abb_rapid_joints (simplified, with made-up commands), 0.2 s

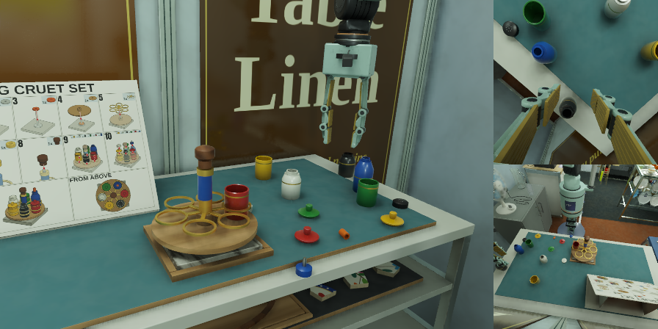R joints 16 52 69 1 60 38, 954 -262 131, -2 1 -100, 81 58 -1, 62. Torso joints 161. Camera 174 451 381, 83 -45 -32, -47 -88 3
MoveAbsJ [16.0,52.0,69.0,0.5,60.0,38.2], v10, fine, tool0;
g_MoveTo 61.8;
Set_torso [160.8];

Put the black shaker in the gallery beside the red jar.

MoveAbsJ [18.1,55.0,63.8,0.2,61.2,28.3], v300, fine, tool0;
g_MoveTo 61.9;
